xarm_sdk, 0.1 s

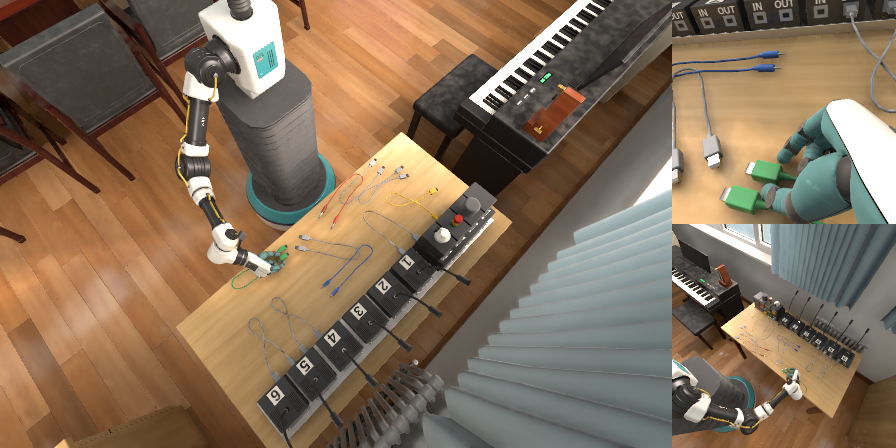R 517 -393 14, 8 70 -71, 99 -12 0, 11, tips 16 29 125, 15 67 125, 6 43 74, -10 40 66, -21 39 60. Base. Camera 881 -443 1199, -25 24 -94, 69 72 0
arm.set_servo_cartesian([517.4, -393.1, 13.6, -179.6, -44.8, 82.6])
arm.set_gripper_position(101)
arm.move_thumb(16.0, 28.6, 125.0)
arm.move_index(15.0, 66.6, 125.3)
arm.move_middle(6.4, 43.3, 74.1)
arm.move_ring(-9.6, 40.2, 66.1)
arm.move_little(-21.4, 38.7, 59.5)
base.move(0.0, 0.0, 0.0)

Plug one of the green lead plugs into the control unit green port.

arm.set_servo_cartesian([517.4, -393.1, 16.7, -179.8, -44.8, 82.7])
arm.set_gripper_position(39)
arm.move_thumb(14.9, 34.0, 123.9)
arm.move_index(15.0, 62.3, 125.3)
arm.move_middle(6.4, 43.4, 74.4)
arm.move_ring(-9.7, 40.2, 66.2)
arm.move_little(-21.2, 38.7, 59.6)
